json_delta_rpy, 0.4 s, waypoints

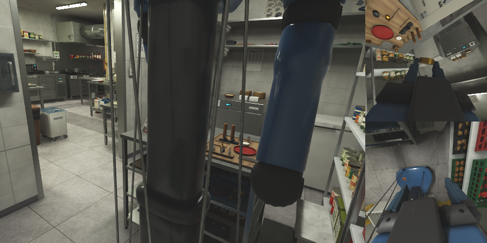R 269 -215 1014, 15 0 -99, 8 -100 1, 94. L 689 358 1266, 70 -20 -68, 60 69 41, 37. Base. Camera -501 -235 1383, 84 48 -26, 51 -86 5

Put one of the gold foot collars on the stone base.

{"right": {"position": {"x": -0.1, "y": 0.0, "z": 0.0}}, "left": {"position": {"x": 11.2, "y": 40.0, "z": 39.4}, "rotation": {"roll": -23.0, "pitch": 5.0, "yaw": 15.0}, "grip": 0.00}}
